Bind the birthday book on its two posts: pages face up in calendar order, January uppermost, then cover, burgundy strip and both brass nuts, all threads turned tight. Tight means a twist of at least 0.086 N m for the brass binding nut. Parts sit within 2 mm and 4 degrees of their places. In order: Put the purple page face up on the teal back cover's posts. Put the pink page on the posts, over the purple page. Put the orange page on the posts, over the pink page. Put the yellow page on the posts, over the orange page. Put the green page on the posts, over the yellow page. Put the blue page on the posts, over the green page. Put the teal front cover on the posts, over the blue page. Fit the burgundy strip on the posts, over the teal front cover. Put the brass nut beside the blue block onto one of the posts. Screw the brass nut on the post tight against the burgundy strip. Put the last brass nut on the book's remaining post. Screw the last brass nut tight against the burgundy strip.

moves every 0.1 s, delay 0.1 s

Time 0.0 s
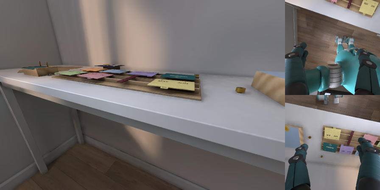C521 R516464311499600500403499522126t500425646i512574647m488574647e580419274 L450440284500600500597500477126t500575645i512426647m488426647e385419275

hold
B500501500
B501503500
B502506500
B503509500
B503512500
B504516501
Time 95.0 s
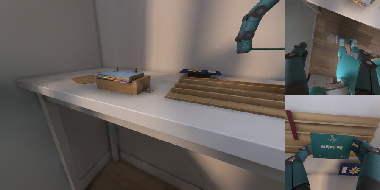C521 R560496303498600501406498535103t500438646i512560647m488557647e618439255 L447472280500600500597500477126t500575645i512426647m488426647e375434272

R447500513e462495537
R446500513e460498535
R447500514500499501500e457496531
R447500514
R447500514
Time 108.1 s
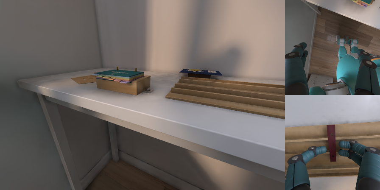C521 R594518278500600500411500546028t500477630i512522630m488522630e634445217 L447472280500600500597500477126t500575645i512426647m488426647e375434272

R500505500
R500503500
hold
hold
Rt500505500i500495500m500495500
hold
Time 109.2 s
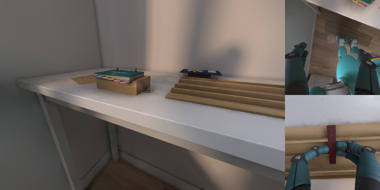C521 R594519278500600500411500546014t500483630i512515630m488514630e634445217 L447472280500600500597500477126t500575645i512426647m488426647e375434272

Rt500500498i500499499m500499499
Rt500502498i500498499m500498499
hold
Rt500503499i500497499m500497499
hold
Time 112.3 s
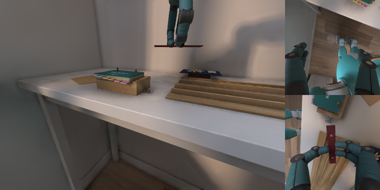C521 R517497320498600499515501599012t500484629i512513630m488513630e584433280 L447472280500600500597500477126t500575645i512426647m488426647e375434272

R459502523501518500500
R457505523500516500500e451506510
R456509523501513501500e450509508
R464515520501508501500
R476519514
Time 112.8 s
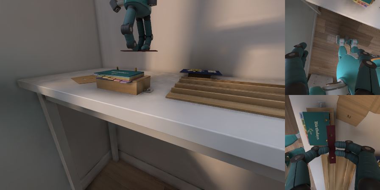C521 R494499332498600500543501590012t500484629i512513630m488513630e558436287 L447472280500600500597500477126t500575645i512426647m488426647e375434272

R488519507501501500500
R496515502
R500508500
hold
hold
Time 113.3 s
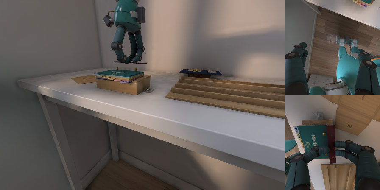C521 R490507335498600500544500590012t500484629i512513630m488513630e550442289 L447472280500600500597500477126t500575645i512426647m488426647e375434272

hold
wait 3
R498501495502501498500
R496502491504501497500
R495502490505501496500
R496502492505501496500
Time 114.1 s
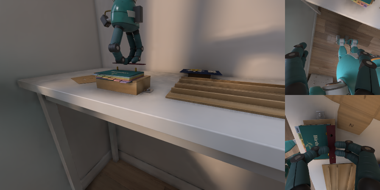C521 R489507332501600504545496589012t500484629i512513630m488513630e550441289 L447472280500600500597500477126t500575645i512426647m488426647e375434272

R498503495
R499504497502500499500
R500505499501501499500
R500504500
R499505500
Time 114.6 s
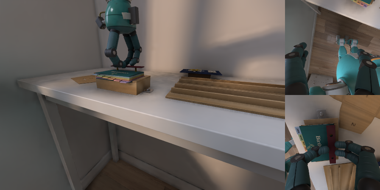C521 R488509330505599509546490588012t500484629i512513630m488513630e549439288 L447472280500600500597500477126t500575645i512426647m488426647e375434272

R500505500
R500504500
hold
hold
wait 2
R500500500500499500500
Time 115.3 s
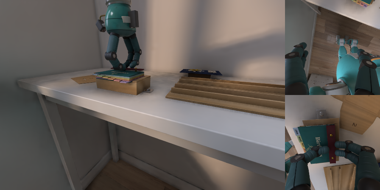C521 R488511330505599509546490588012t500484629i512513630m488513630e549440288 L447472280500600500597500477126t500575645i512426647m488426647e375434272

hold
Re499497499
R500501500
R500502500
hold
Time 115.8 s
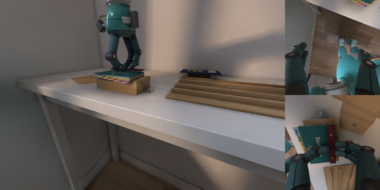C521 R488511330505599509545490589012t500484629i512513630m488513630e548440288 L447472280500600500597500477126t500575645i512426647m488426647e375434272

R500502500
R500503500
hold
hold
hold
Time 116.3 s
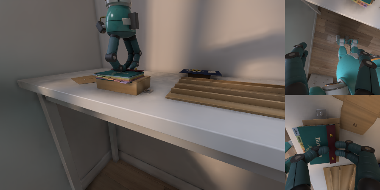C521 R488511330505599509545490588012t500484628i512513630m488513630e548440288 L447472280500600500597500477126t500575645i512426647m488426647e375434272

hold
hold
Rt500502500m500496498
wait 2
R499503500
hold
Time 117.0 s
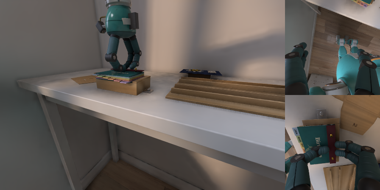C521 R488511330505599509545490588012t500484628i512513630m488513630e548440288 L447472280500600500597500477126t500575645i512426647m488426647e375434272

R500502500
hold
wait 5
R500502500500499500500
hold
R500502501500499500500
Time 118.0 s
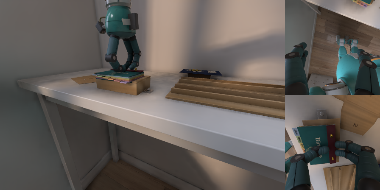C521 R487512330505600509545490589012t500484628i512513630m488513630e548440288 L447472280500600500597500477126t500575645i512426647m488426647e375434272

hold
R500502500
hold
hold
hold
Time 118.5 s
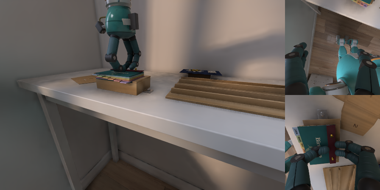C521 R487512330504600509544490589012t500484628i512513630m488513630e548440288 L447472280500600500597500477126t500575645i512426647m488426647e375434272

hold
hold
R500501500
R501500500
hold
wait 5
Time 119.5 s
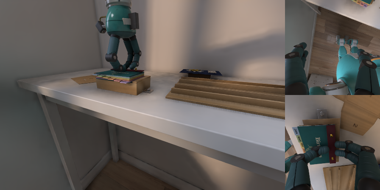C521 R488511330505600509544490589012t500484629i512513630m488513630e549440288 L447472280500600500597500477126t500575645i512426647m488426647e375434272

hold
R500500500500501500500
R500500501500502500500
R500501501
hold
R500502500
hold
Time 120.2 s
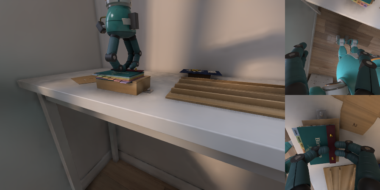C521 R488511331505600509546490588012t500484629i512513630m488513630e548440288 L447472280500600500597500477126t500575645i512426647m488426647e375434272

hold
hold
hold
hold
hold
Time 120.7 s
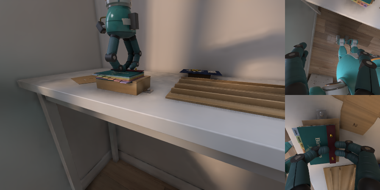C521 R488512331505600509546490588012t500484629i512513630m488513630e548440288 L447472280500600500597500477126t500575645i512426647m488426647e375434272

hold
R499502500500499500500
R499502500500498500500
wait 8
R500502500500501500500
R500502500500502500500
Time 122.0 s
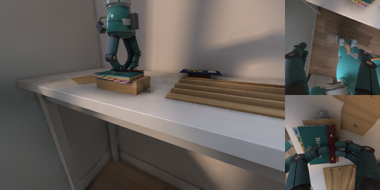C521 R487512331504600509544490589012t500484629i512513630m488513630e548440288 L447472280500600500597500477126t500575645i512426647m488426647e375434272

R500502500500503499500
Rt500501501i500497499
hold
hold
hold
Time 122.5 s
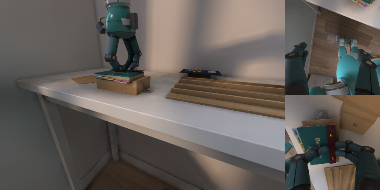C521 R488512330505600508547490588012t500484629i512513630m488513630e548440288 L447472280500600500597500477126t500575645i512426647m488426647e375434272

hold
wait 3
R500501500
R500500500
hold
hold
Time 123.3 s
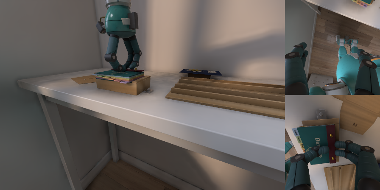C521 R488511330505600508547490588012t500484629i512513630m488513630e548440288 L447472280500600500597500477126t500575645i512426647m488426647e375434272

hold
hold
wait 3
R500501500500499500500
R500501501500498500500
hold
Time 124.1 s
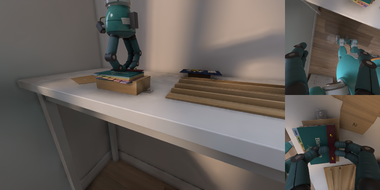C521 R488511330505600508546490588012t500484629i512513630m488513630e548440288 L447472280500600500597500477126t500575645i512426647m488426647e375434272

R500502500
hold
R500503500
hold
hold
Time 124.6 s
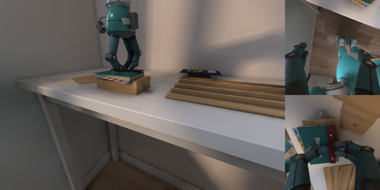C521 R488511331505600508545490589012t500484629i512513630m488513630e548441288 L447472280500600500597500477126t500575645i512426647m488426647e375434272

hold
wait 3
R499503501
hold
R499503501501499500500
hold
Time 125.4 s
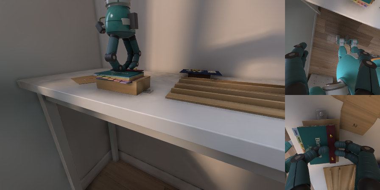C521 R487511331505600508545490589012t500484629i512513630m488513630e548441288 L447472280500600500597500477126t500575645i512426647m488426647e375434272

R500503500500500500500
hold
hold
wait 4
R500503500500501500500
R501503500
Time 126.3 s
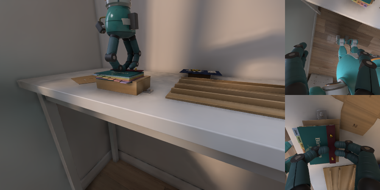C521 R487511331505600508545490589012t500484629i512513630m488513630e548441288 L447472280500600500597500477126t500575645i512426647m488426647e375434272

hold
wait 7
R500502500
R500501500
hold
hold
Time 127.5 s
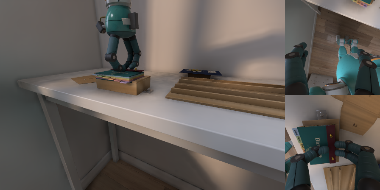C521 R487511331505600508546491588012t500483629i512513630m488513630e548441288 L447472280500600500597500477126t500575645i512426647m488426647e375434272

hold
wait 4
R501501500
hold
R501502500
hold
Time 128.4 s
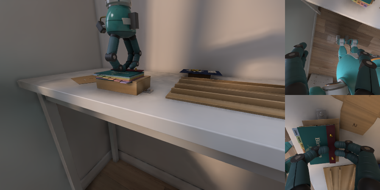C521 R488511331505600508546490588012t500483629i512513630m488512630e548441288 L447472280500600500597500477126t500575645i512426647m488426647e375434272

R500503500
hold
R501503500
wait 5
Rm500498499
R500502500t500501500i500499500m500499500
Rt500499500i500501500m500501500
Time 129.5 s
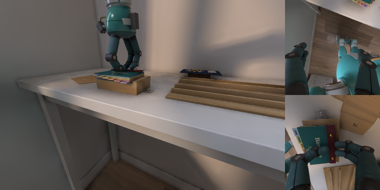C521 R488511331504600508546491588012t500483629i512513630m488513630e549441289 L447472280500600500597500477126t500575645i512426647m488426647e375434272

Rt500497500i500502500m500502500
Rt500496501i500504500m500504500
R501501500t500494501i500505500m500505500
Rt500492501i500507500m500507500
Rt500491502
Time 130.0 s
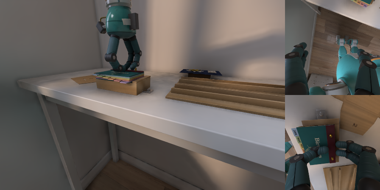C521 R488512331505600508546490588017t500482628i512516630m488516630e549441288 L447472280500600500597500477126t500575645i512426647m488426647e375434272

Rt500492502i500504500
Rm500502500
hold
Rt500496503
hold
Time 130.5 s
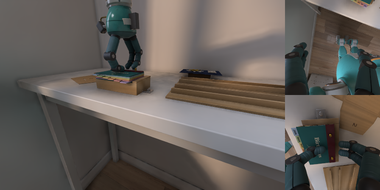C521 R488511331505600508546490588030t500475628i512522630m488522630e549441288 L447472280500600500597500477126t500575645i512426647m488426647e375434272

hold
hold
R500498500i500501500m500501500
R500494500500499500500t500497503
R500485500
R503478498t500503499e504485495
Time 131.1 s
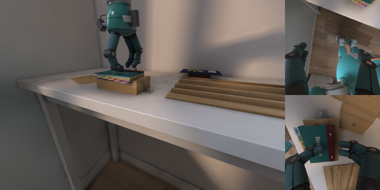C521 R488510330505600508545491589034t500472631i512523631m488523630e549440288 L447472280500600500597500477126t500575645i512426647m488426647e375434272

R515474493t500504498e516480494
R529475488499500500500e532480493
R541481483t500502499e544483492
R547488480499499501500e551485489
R549494479499498501500e554490486
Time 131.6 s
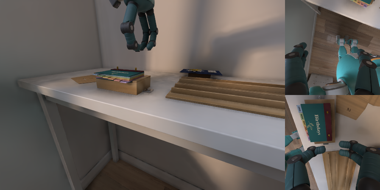C521 R501498325504600508545491589030t500475630i512523631m488523630e561431285 L447472280501600500597500477126t500575645i512426647m488426647e375434272

R550497479499498500500e552493483
R550500479498498500500e550497481
R550500479498498500500e547498478
R550501479498498500500e546500475
R549500479499498500500
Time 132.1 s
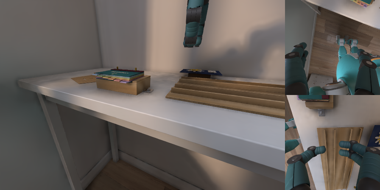C521 R528496313503600507541493591030t500476629i512523631m488523630e589427275 L447472280501600500597499477126t500575645i512426647m488426647e375434272

R549500479499497500500
R549500479
R550500479499498500500
R550500479499498500500e535506460
R549500479499497500500e530505458
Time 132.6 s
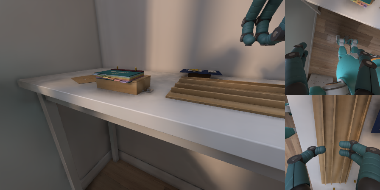C521 R555496302502600506537494592030t500476629i512523631m488523630e613430257 L447472280501600500597499477126t500575645i512426647m488426647e375434272

R549500479499497500500
R550500479498498500500
R549500480498498500500
R549500479499498500500
R550500479499498499500
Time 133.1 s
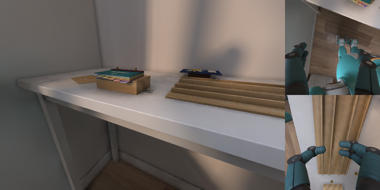C521 R582497290501600504533496594030t500476629i512523631m488523630e628435233 L447472280501600500597500477126t500575645i512426647m488426647e375434272

R550500479499498499500
R549500480499498500500
R549500480499498500500
R549500480499497500500
R550500480500497500500
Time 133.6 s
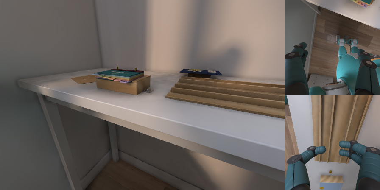C521 R609496279501600503530497595030t500476629i512523631m488523630e633442209 L447472280501600500597500477126t500575645i512426647m488426647e375434272

R550500480500498500500
R550500480499498499500e498509475
R550500480499497499500e498510480
R550501480e498509483
R549503480499498500500
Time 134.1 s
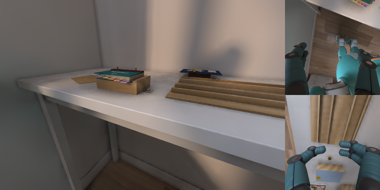C521 R636496267501600502525498597030t500476629i512523631m488523630e632447193 L447472280501600500597500477126t500575645i512426647m488426647e375434272

R549506480499498500500
R547512480
R541522483
R533531487499499499500
R519535493
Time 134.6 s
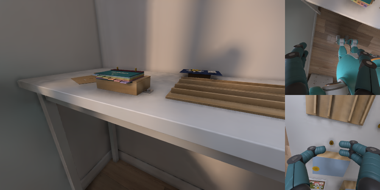C521 R660504257500600501523499597030t500476629i512523631m488523630e631448187 L447472280501600500597500477126t500575645i512426647m488426647e375434272

R506533498500500500500e501504501
R500525500
R499516501
R499508500
hold
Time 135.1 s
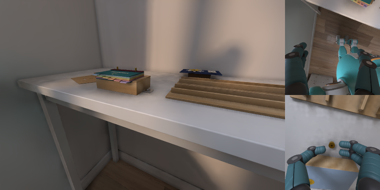C521 R663517255500600500523500597030t500476629i512523631m488523630e631449188 L447472280500600500597500477126t500575645i512426647m488426647e375434272

hold
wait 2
R502504498
R502508497
R502508497
R501507499
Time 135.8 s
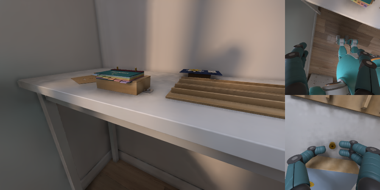C521 R664519255500600500523500597030t500476629i512523631m488523630e631449188 L447472280500600500597500477126t500575645i512426647m488426647e375434272

R500506500
R499505500
R500503500
hold
hold
